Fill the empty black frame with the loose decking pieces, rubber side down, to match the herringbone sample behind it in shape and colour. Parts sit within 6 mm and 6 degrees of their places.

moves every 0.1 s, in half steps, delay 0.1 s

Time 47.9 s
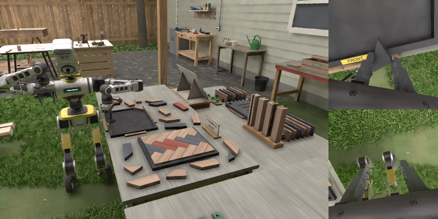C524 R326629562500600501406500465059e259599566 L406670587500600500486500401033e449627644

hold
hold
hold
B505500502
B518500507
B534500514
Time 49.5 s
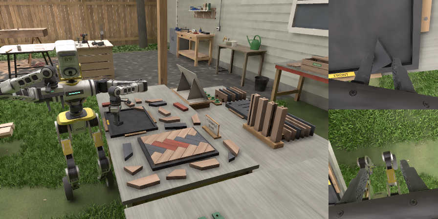C524 R347629551500600501413500450059e281599546 L422670589500600500503500400033e454627659

B445496567
B446496567
L500498500 B450497562
B457498553
B466498541
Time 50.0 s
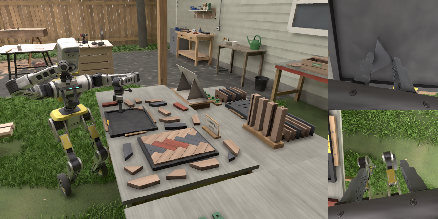C524 R353629582500600501428500430059e290599560 L416670638500600499527499404033e431627712

B479499527
R499502496 L501502496 B492500511
R501502496500500500500 L501502496
L499502496502500501500
hold
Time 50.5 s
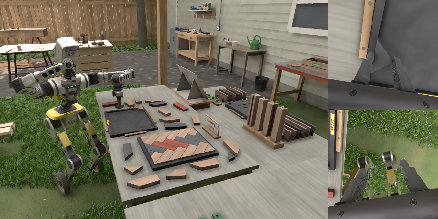C524 R353629590500600500433500426059e292599563 L413670650500600500534500406033e425627720

hold
hold
L500506500
L500514500500502500500
L500528500
